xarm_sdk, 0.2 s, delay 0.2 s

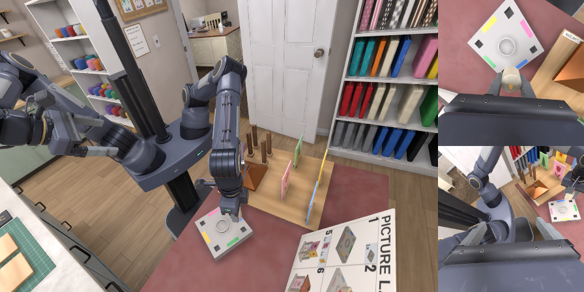R 255 -241 401, -10 74 -66, 94 -15 -31, 110. L 537 -72 100, 0 1 -100, -53 85 1, 37. Base. Camera 815 -276 663, -63 45 -63, 69 70 -18
right.set_servo_cartesian([255.5, -240.8, 401.4, -154.6, -42.9, 62.7])
right.set_gripper_position(850)
left.set_servo_cartesian([537.1, -72.2, 99.6, 179.7, 0.1, -147.8])
left.set_gripper_position(283)
base.move(0.0, 0.0, 0.0)

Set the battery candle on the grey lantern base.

right.set_servo_cartesian([255.4, -240.3, 401.7, -154.7, -42.8, 62.8])
left.set_servo_cartesian([502.3, -109.2, 74.9, 179.7, -0.2, -146.4])
left.set_gripper_position(1)
